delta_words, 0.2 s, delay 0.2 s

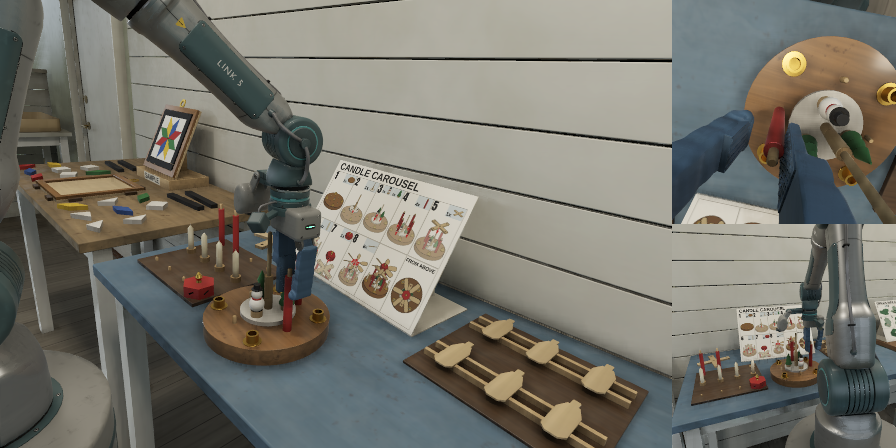R -61 325 638, 1 100 1, -62 0 78, 30. Base. Camera 442, 2 31 95, 100 -7 0

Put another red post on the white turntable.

R left 2 up 39 away 3 B500500500
